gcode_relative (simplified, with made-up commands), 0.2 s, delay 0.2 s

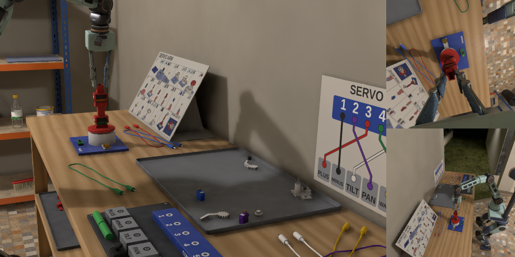R 510 269 244, 0 15 -99, -100 4 0, 28. Base. Camera 91 -1502 540, 39 88 -25, 91 -40 1

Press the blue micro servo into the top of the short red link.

G91 G1 X8.6 Y-43.9 Z-1.9 A-0.7 B0.3 C0.5 S28.5
